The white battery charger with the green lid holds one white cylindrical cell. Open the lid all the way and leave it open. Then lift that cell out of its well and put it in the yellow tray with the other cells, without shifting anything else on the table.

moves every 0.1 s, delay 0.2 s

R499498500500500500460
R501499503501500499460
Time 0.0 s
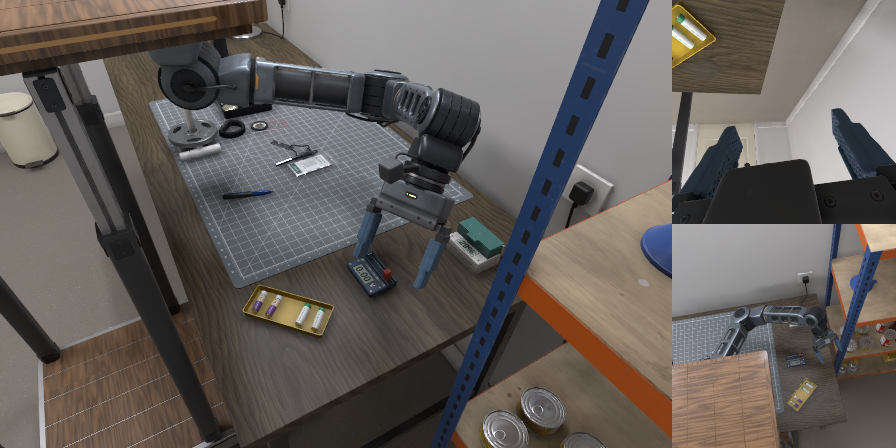C542 R517620356467580450580496440094e522605468

R505500509502501497460
R513501518505503494500
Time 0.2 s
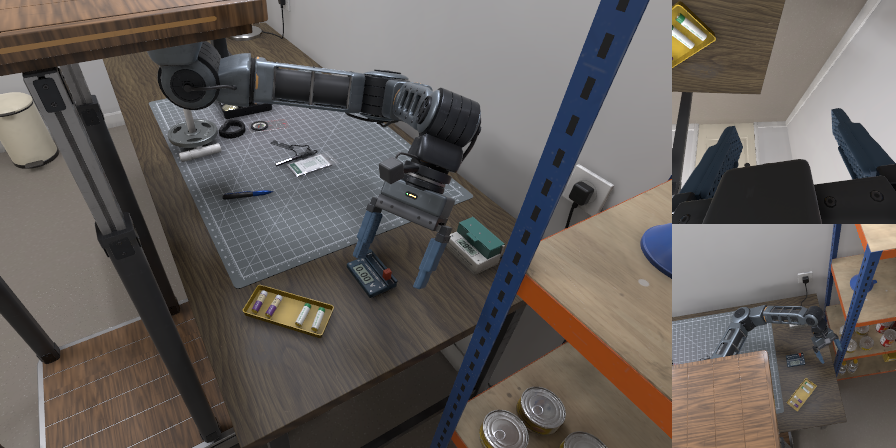C542 R518620357467581451580496440092e523604468

R521504527509505491460
R528508537513506486462
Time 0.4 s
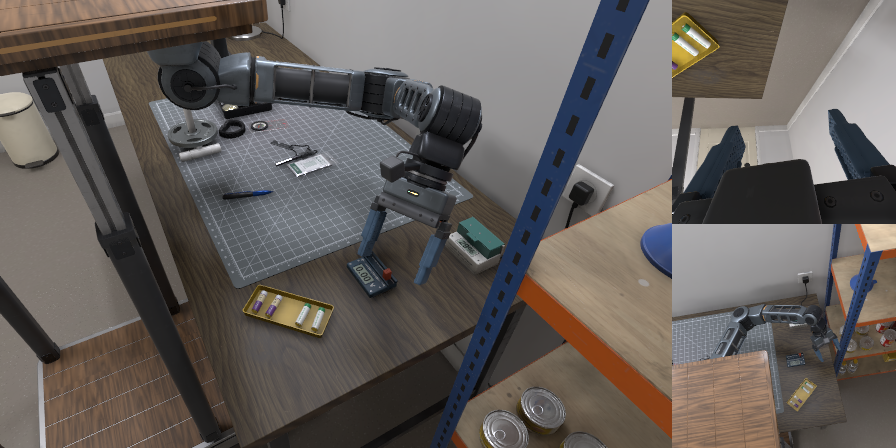C542 R522621362470584455578494438074e523602470

R535512545517508481500
R539514549520510478500
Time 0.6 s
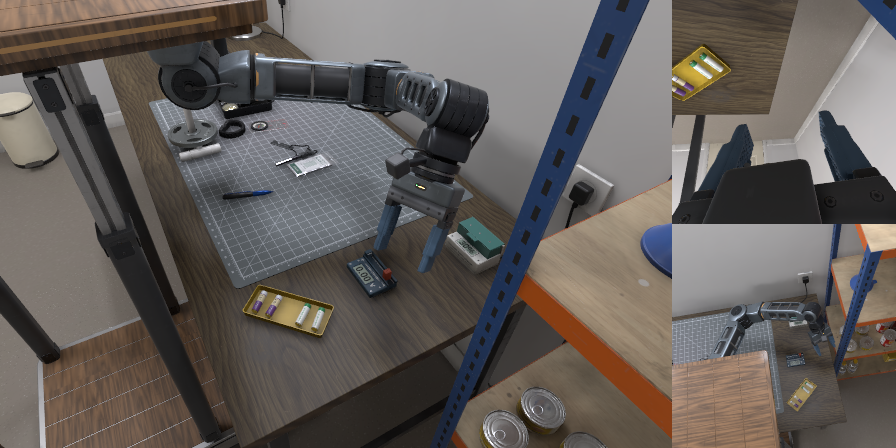C542 R529623371479592466574492433056e523598473

R540517551522511477500
R540520550522511476500
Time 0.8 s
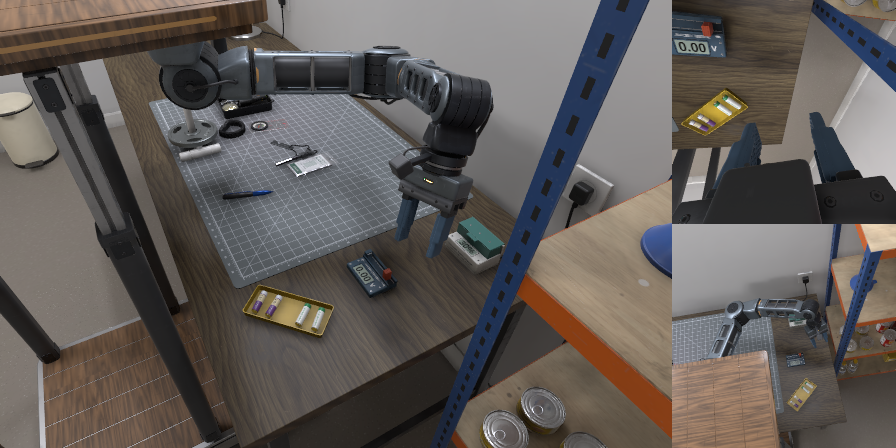C542 R537627382493598482567492426041e523591477

R540522549522511476500e497482514
R539524546519510479500e497491515
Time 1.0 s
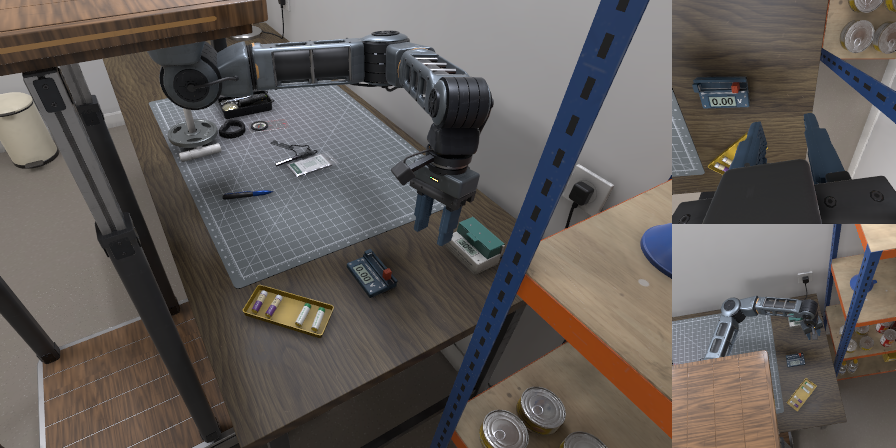C542 R544631390505600495561493421041e522586480

R537526542515508483500e497497516
R532526535511505488500e498504513
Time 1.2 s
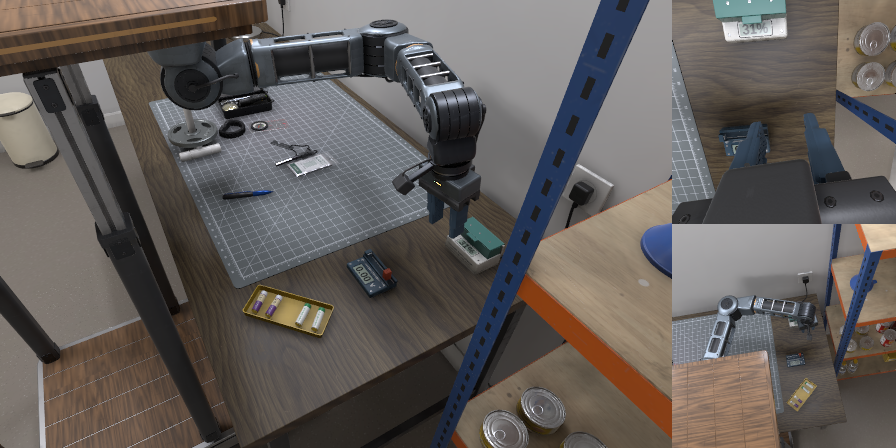C542 R553637400521597509554496416041e522584483

R526524528507503492500
R519520520504502495500
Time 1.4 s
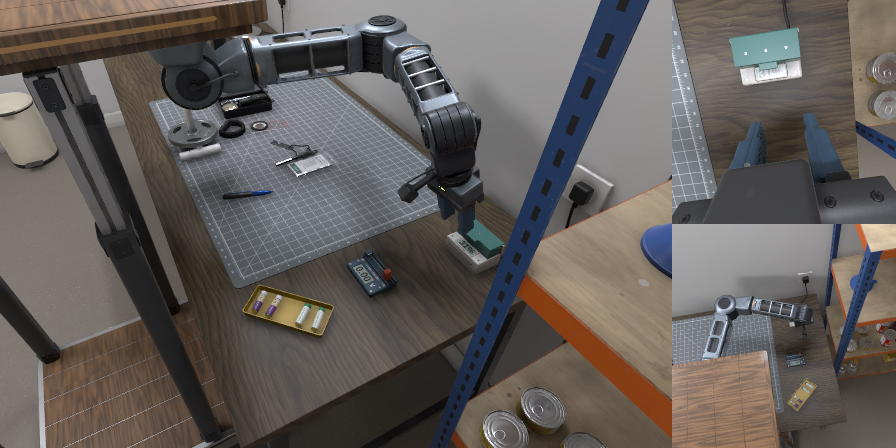C542 R562644410532593517550499413041e521584486

R511513512
R505506506
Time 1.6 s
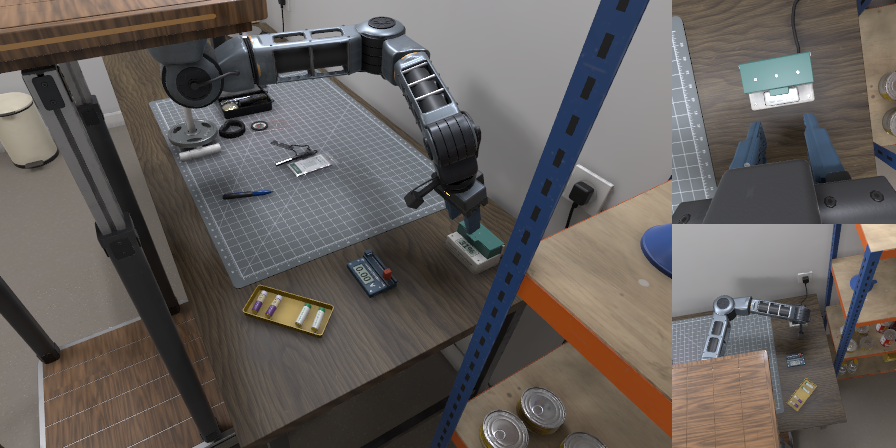C542 R565648413534592519549500413041e521586488

hold
hold
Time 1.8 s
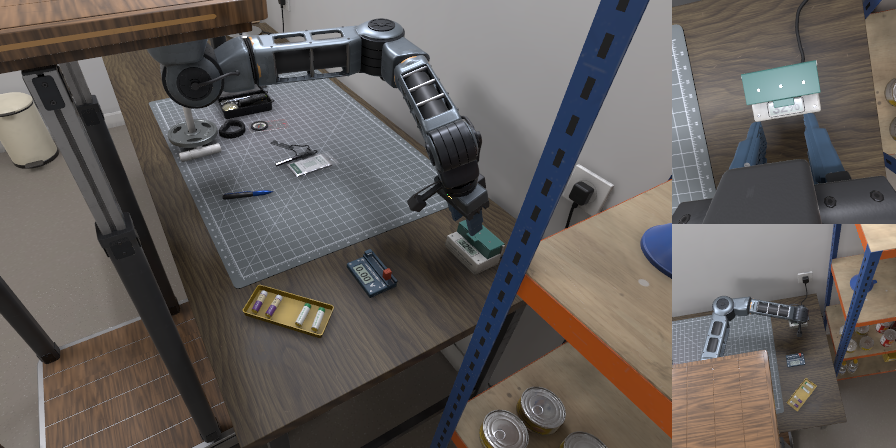C542 R567650415535592519548500413041e520587489

hold
hold
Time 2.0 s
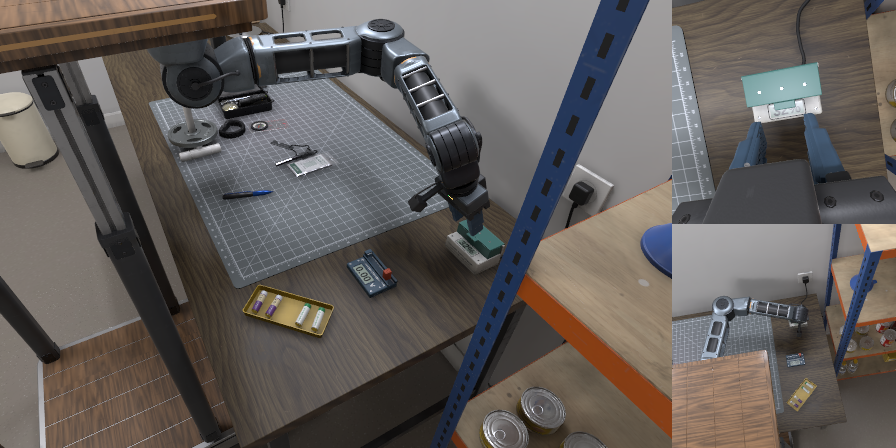C542 R567650415535592519549500413041e520587489

hold
R498497499
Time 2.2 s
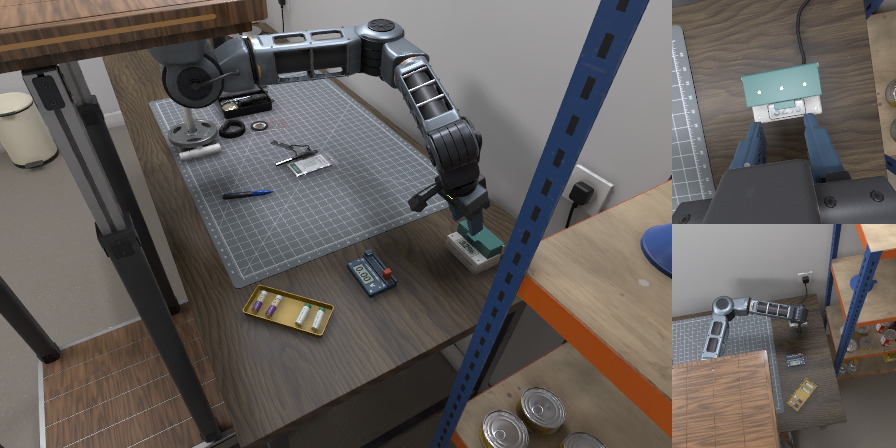C542 R567650415535592519549500413041e520587489

hold
hold
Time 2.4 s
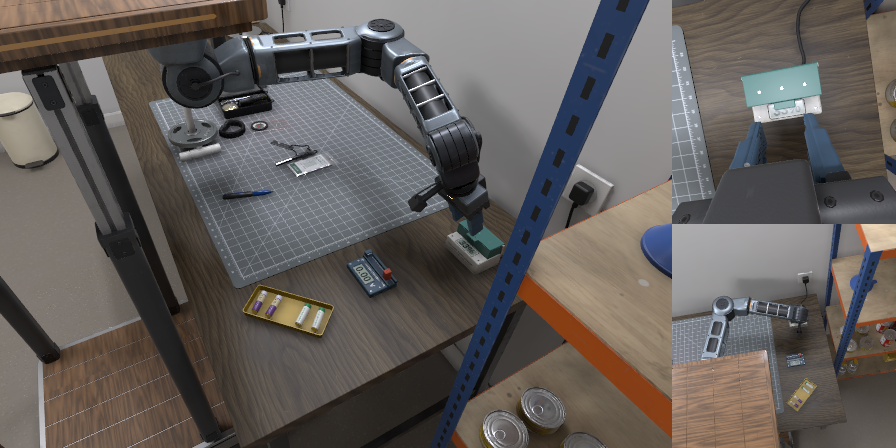C542 R566649415535592519549500413041e520587489

hold
R500503501
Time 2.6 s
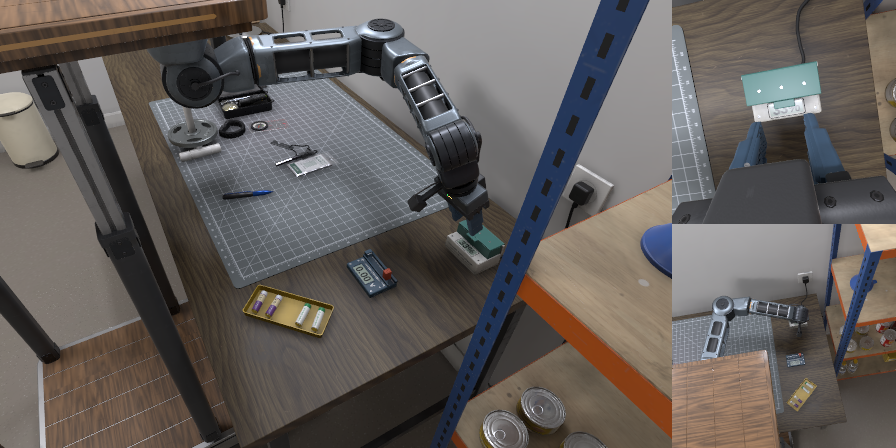C542 R566649415535592519549500413041e520587489

R502509501
R504517502
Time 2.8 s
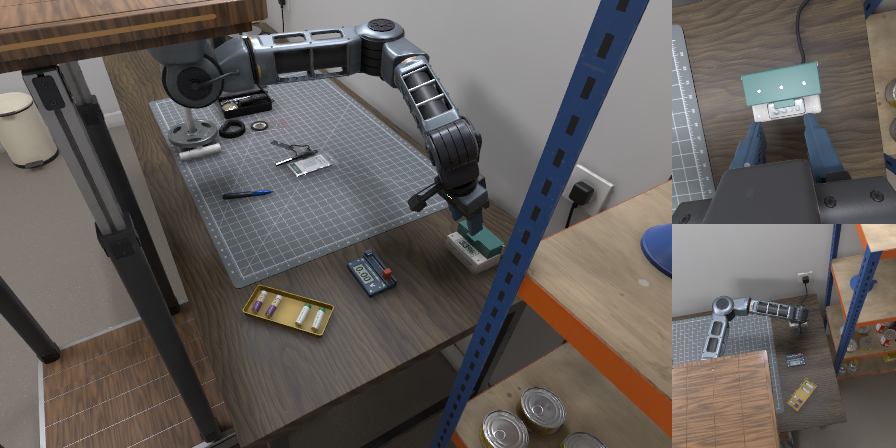C542 R567651415535592519549500413041e520587489

R504523502
R504523502
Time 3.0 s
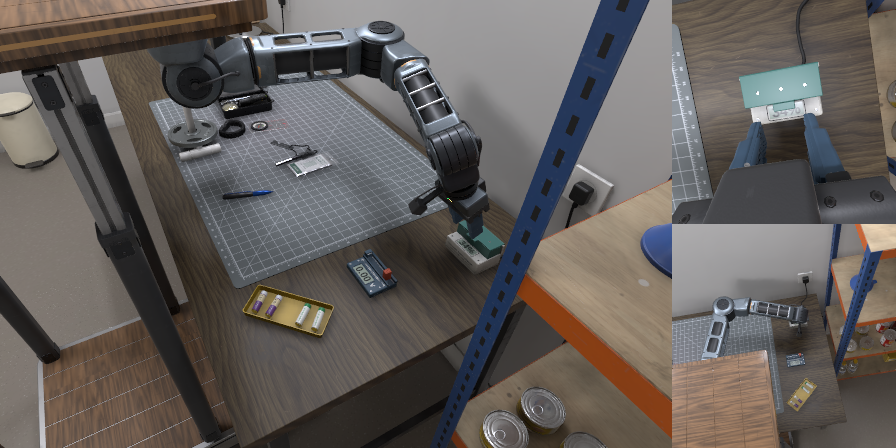C542 R568655416535592519549500413041e520589489

R504518502
R503511502
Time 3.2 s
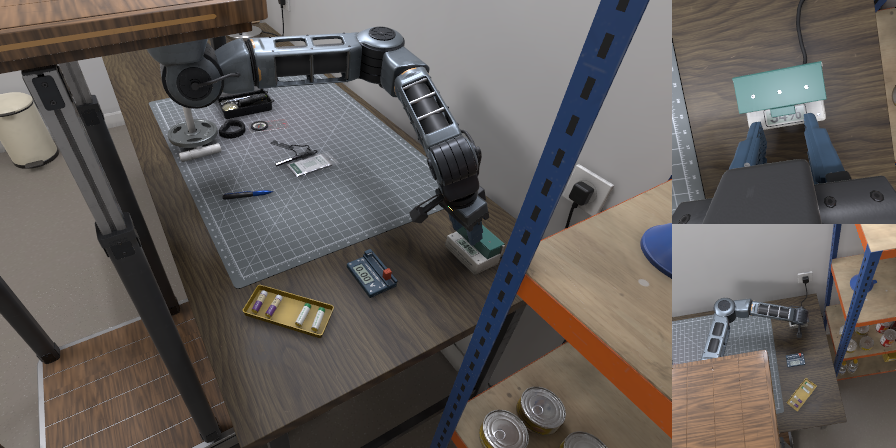C542 R569660416535592519549500413041e521592489

R501505501
hold
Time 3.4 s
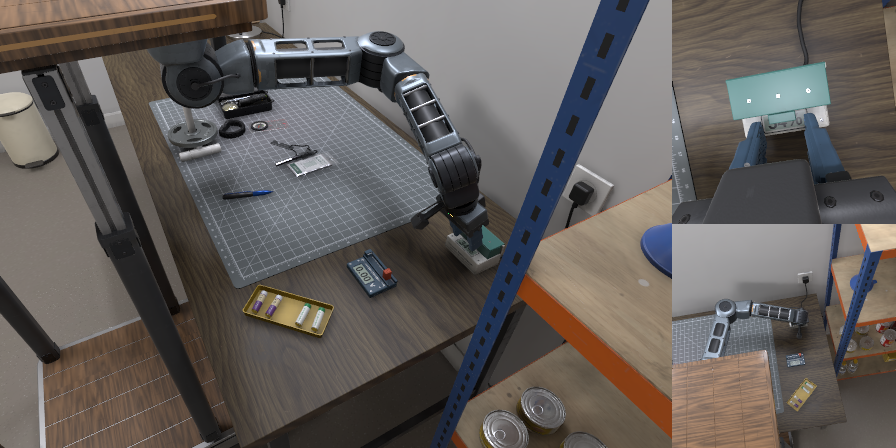C542 R570663416535592519549500413041e520594489

R499499500
hold
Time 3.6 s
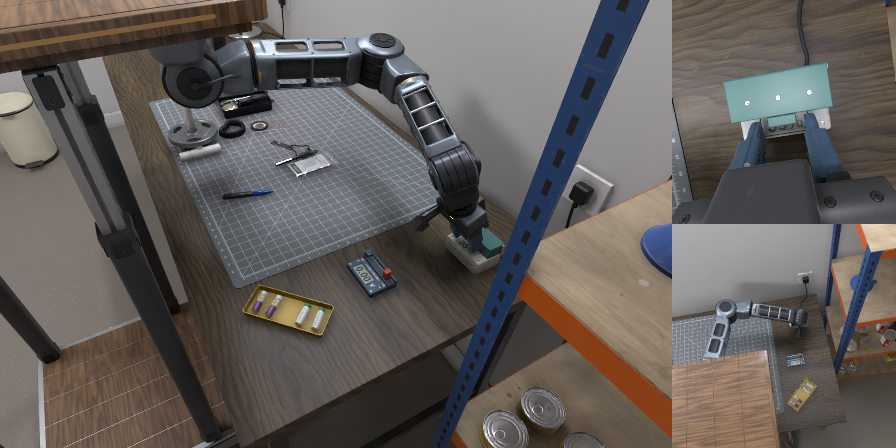C542 R570663416535592519549500413041e520594489

hold
R499498500500500500485
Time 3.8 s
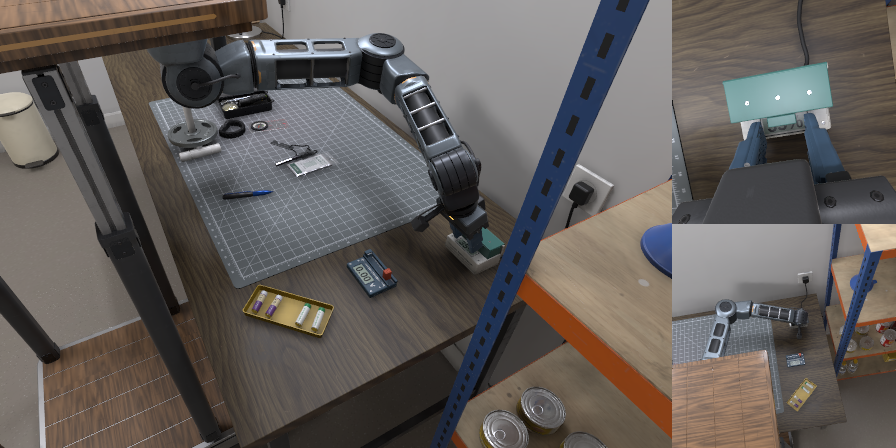C542 R570663416535592519549500413041e520594489

hold
hold
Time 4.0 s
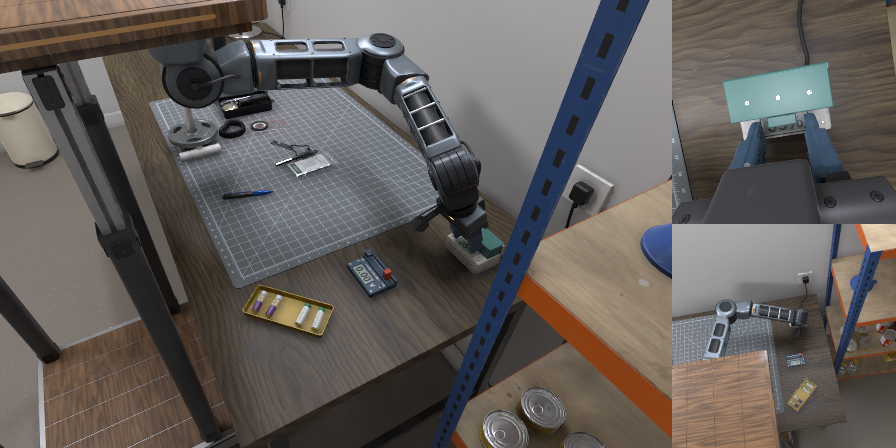C542 R570663416535592519549500413041e520594489

hold
hold
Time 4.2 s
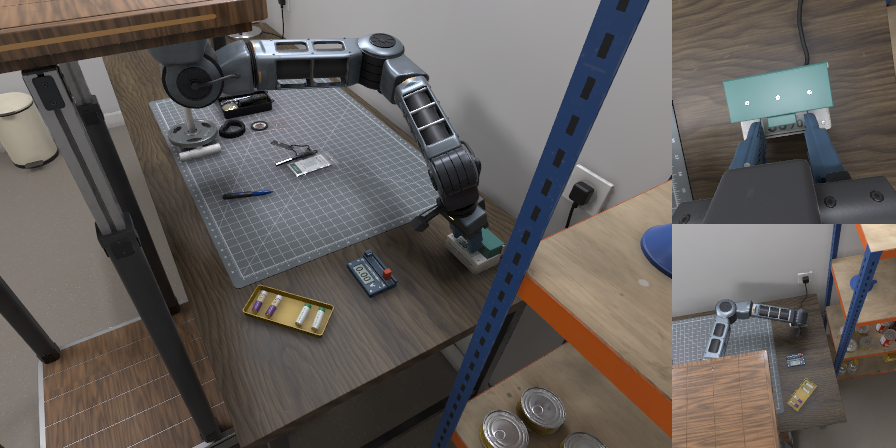C542 R570663416535592519549500413041e520594489

hold
hold
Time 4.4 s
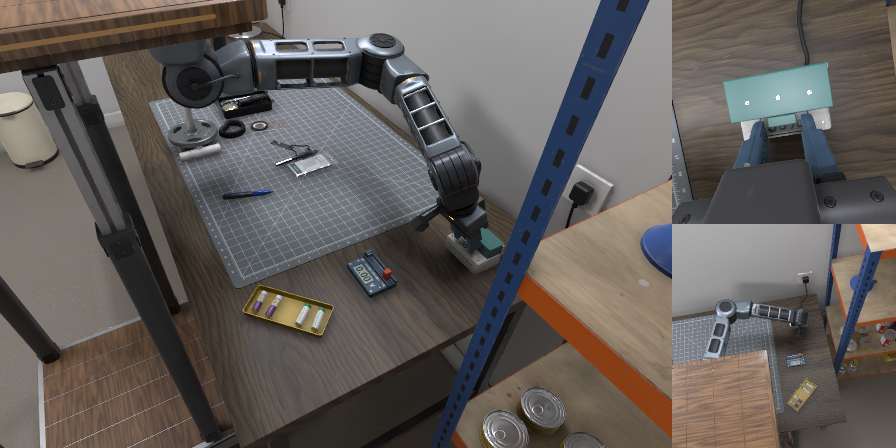C542 R570663416535592519549500413028e520594489

hold
R499498500500500500497
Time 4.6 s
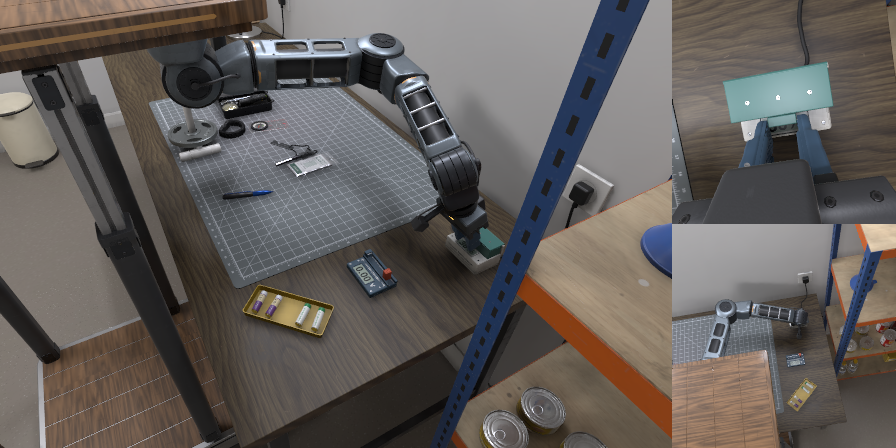C542 R570663416535592519549500413028e520594489

hold
hold
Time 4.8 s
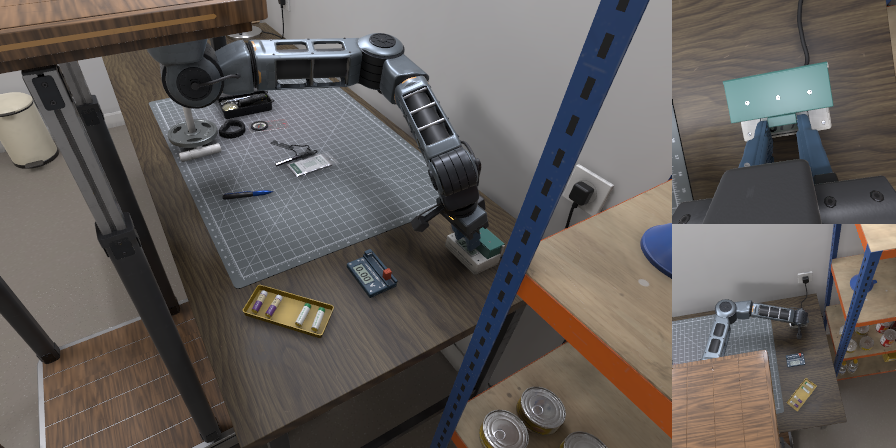C542 R570663416535592519549500413028e520594489

R499497500499500502500
R499496500498500505500
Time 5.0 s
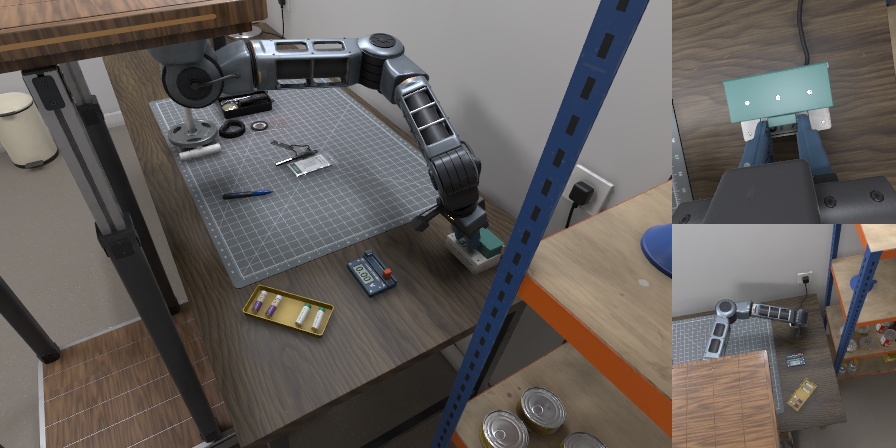C542 R570663416535592519549500413028e520594489

R499494500496500507500
R499492499495500509500
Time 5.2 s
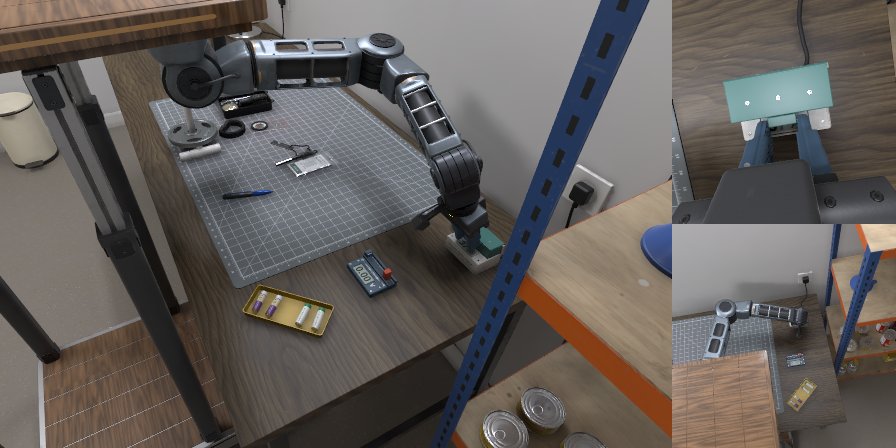C542 R570663416531593518548500413028e520594489

R500490500496500507500
R500489500498500504500
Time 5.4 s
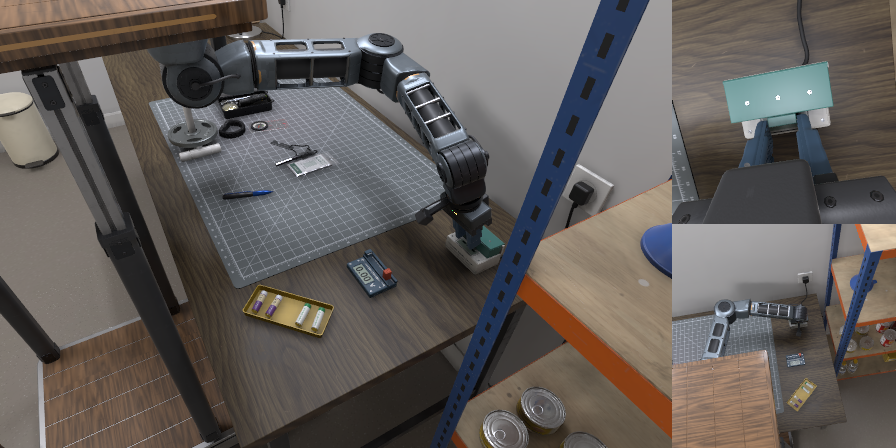C542 R570661416523596513548500413028e520595490

R502488501
R504487502
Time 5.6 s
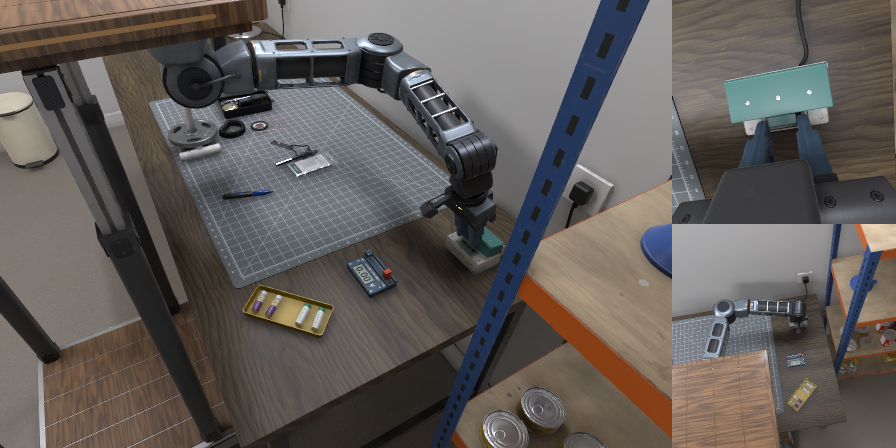C542 R570659416521597512548500413028e520594491

R505486504501500499500
R507487504501500498500e501496501
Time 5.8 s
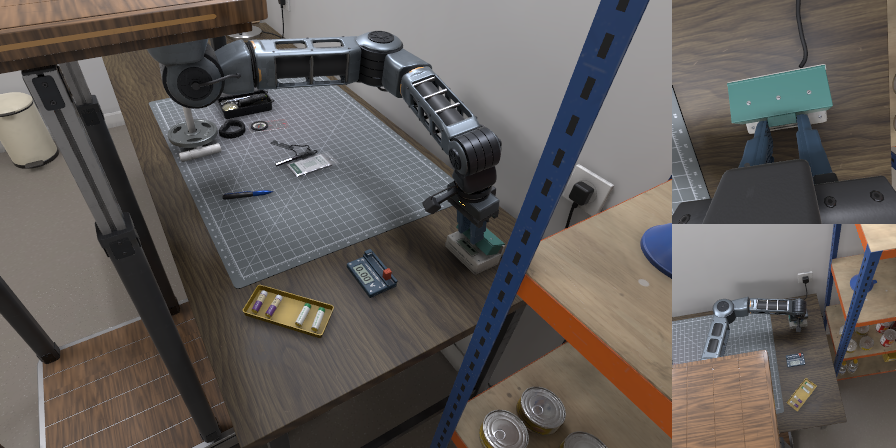C542 R571657417521597512548500412028e520593491

R507489504e500499500
R506491504
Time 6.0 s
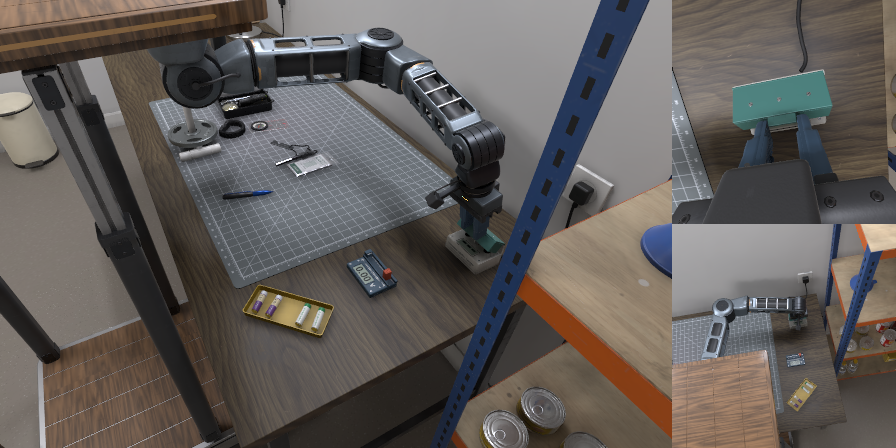C542 R572655418522597512548500412028e520592491

R504493503
R502496502
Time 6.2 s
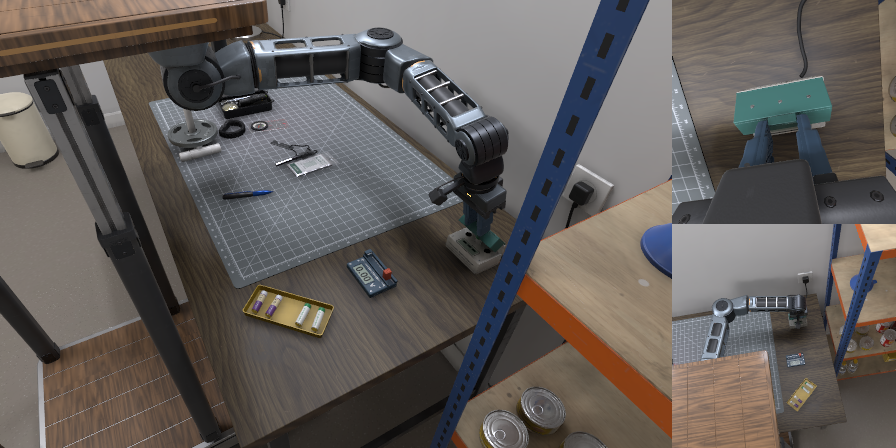C542 R574653419522597512548500412028e520591491

hold
hold
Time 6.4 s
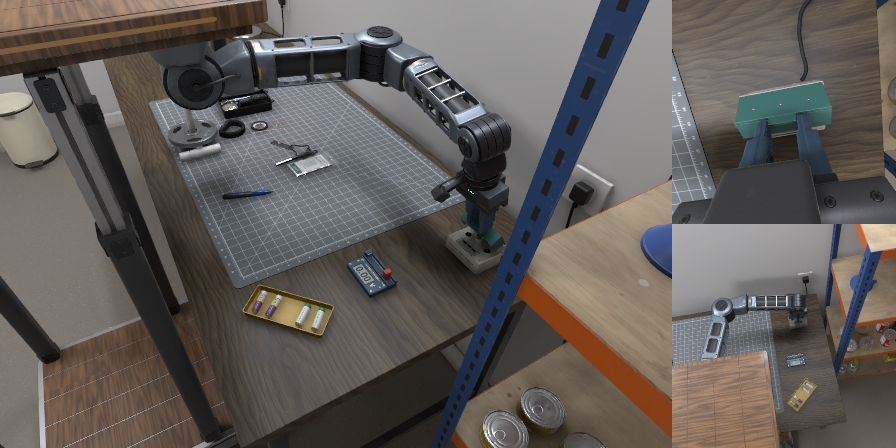C542 R575653419522597512548500412028e520591491

hold
hold
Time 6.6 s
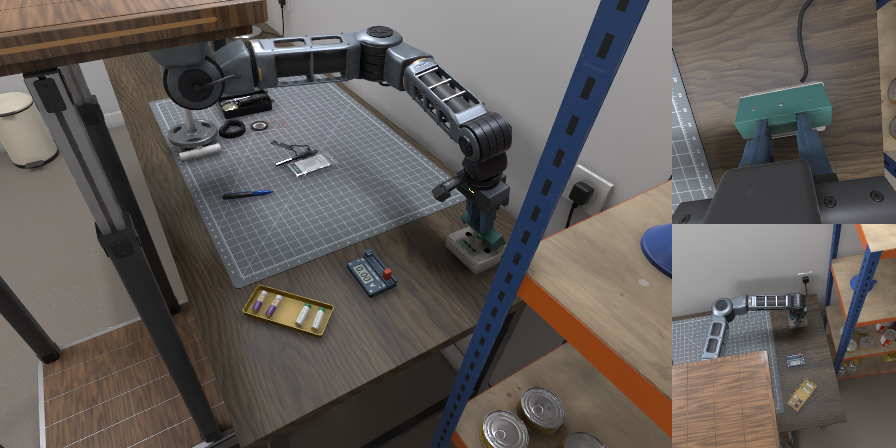C542 R575653419522597512548500412028e520591491

R499498500500500499500
hold
R500498501
hold
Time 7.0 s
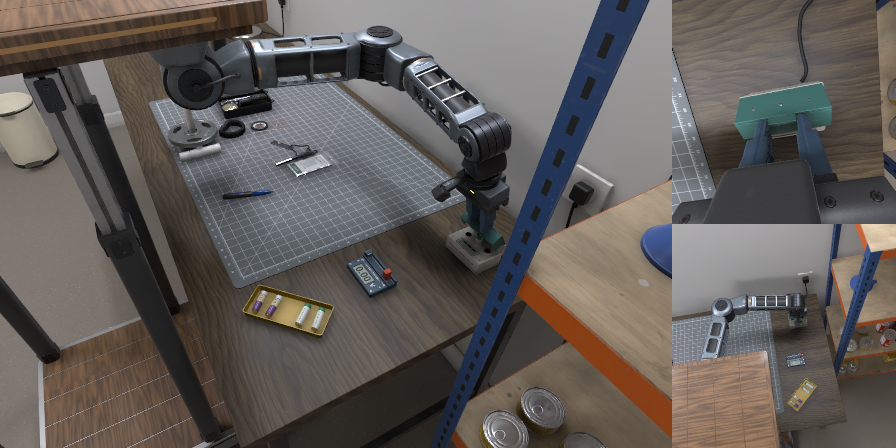C542 R575653419522597512548500413028e520591491

hold
hold
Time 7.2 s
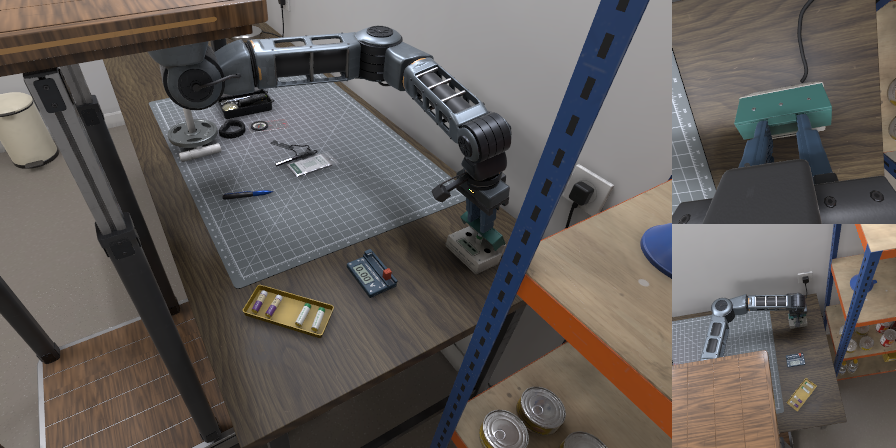C542 R575653419522597512548500413028e520591492

R499499500500500500513
hold
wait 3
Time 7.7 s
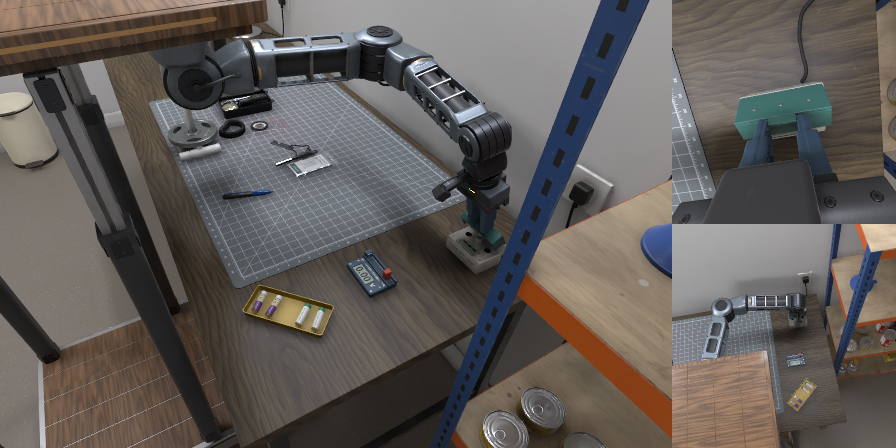C542 R575653419522597512548500412028e520591491

hold
hold
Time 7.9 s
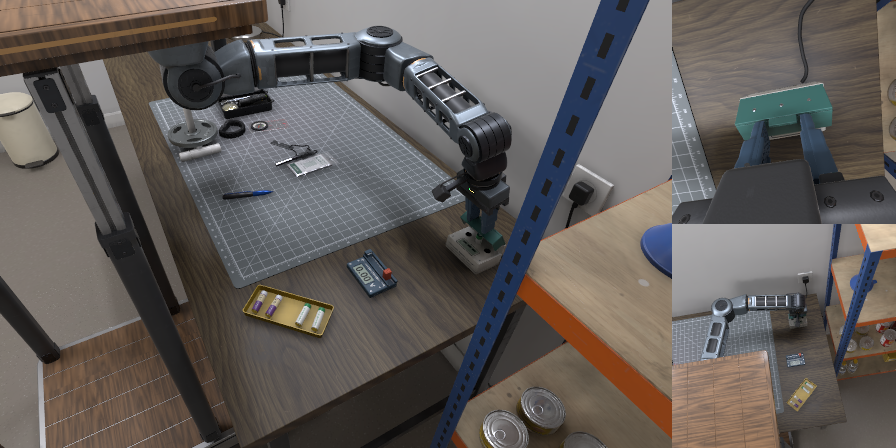C542 R575653419522597512548500413041e520591492

hold
R496498499501500498500
R493498497502499496500
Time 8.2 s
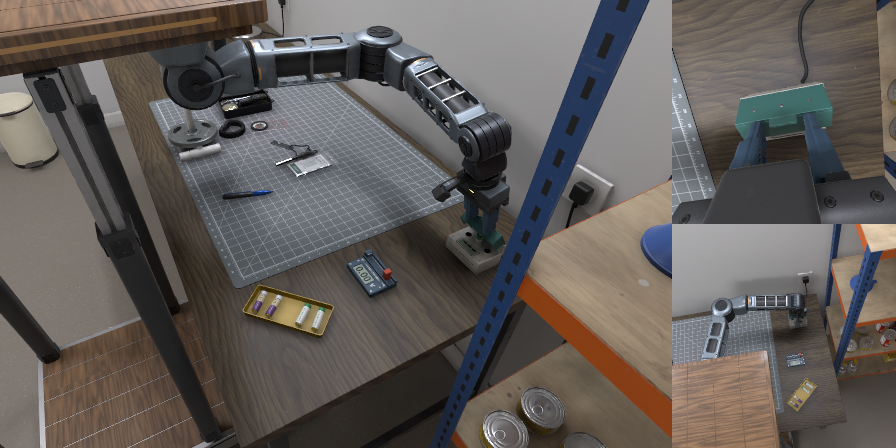C542 R575653419522597512548500413041e520591492

R490500495503499494500
R488503493504500493500
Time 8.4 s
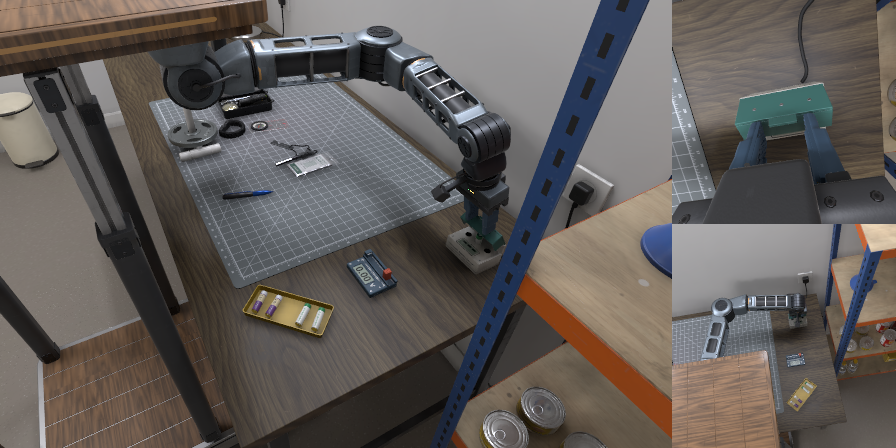C542 R574653419524596513549500413041e520591491

R487506493505500492500
R487508494505500492500
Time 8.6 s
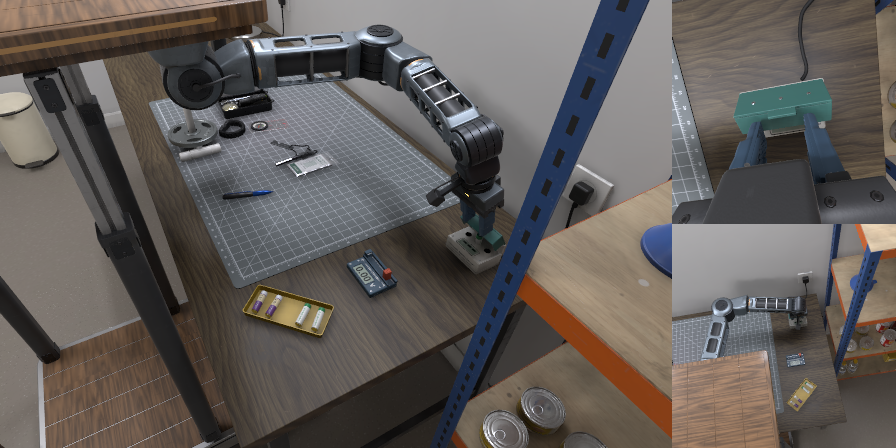C542 R572654418529594516549500413041e520590490

R491510496504500493500
R496511499503500494500
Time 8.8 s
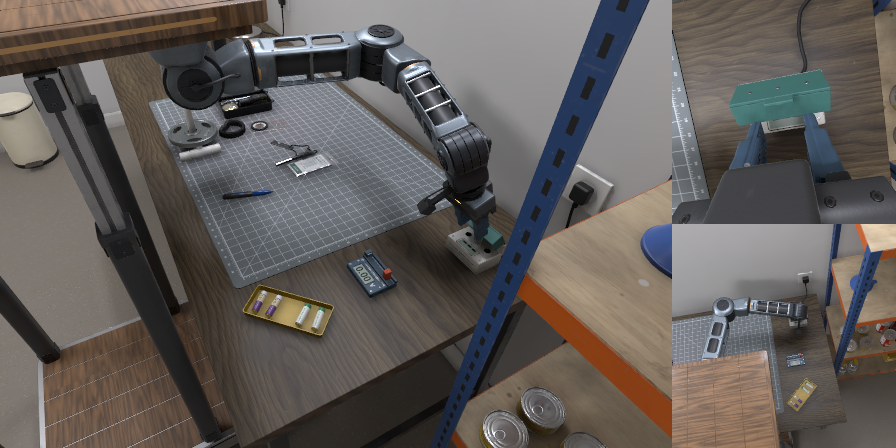C542 R569656416535592520549500413041e521590489

R502509502503500495500
R506505504502500496500
